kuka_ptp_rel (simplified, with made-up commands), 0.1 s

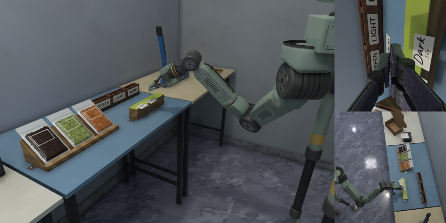R joints 74 44 -53 118 32 -84 -73, 793 -260 130, 79 -17 -59, -58 13 -81, 0. Torso joints 575. Base. Camera 377 769 484, 29 -87 -40, -95 -32 0

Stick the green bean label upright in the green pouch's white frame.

PTP_REL {A1 -2.60, A2 0.54, A3 -0.54, A4 0.21, A5 -1.89, A6 -1.06, A7 2.53}
